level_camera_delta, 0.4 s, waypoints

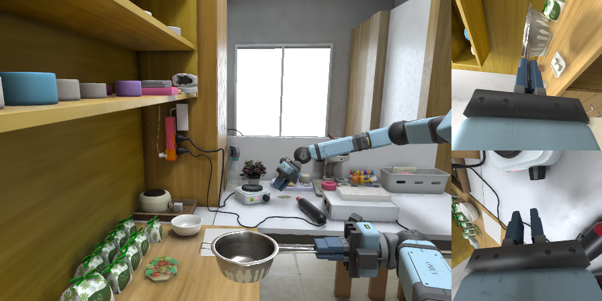R 234 435 1350, -59 81 0, 73 53 43, 16. L 192 321 588, -100 3 9, 3 100 -1, 4. Camera 535, 0 20 98, 100 0 0

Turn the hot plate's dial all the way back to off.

R505515542493509501500 L500500500501501500496
